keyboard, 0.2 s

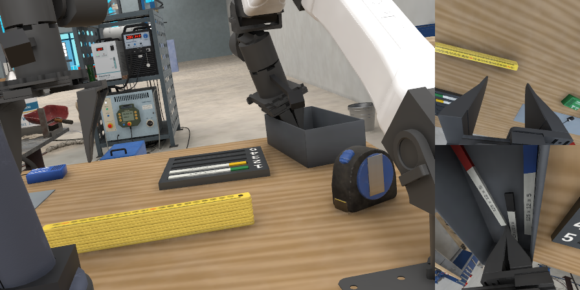R 129 186 784, 27 93 24, -91 33 -25, 0. L -196 96 467, 3 100 -2, -99 3 -12, 75. Camera 203, -3 22 97, 99 14 0

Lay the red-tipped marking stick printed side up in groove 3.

R> a2 r1
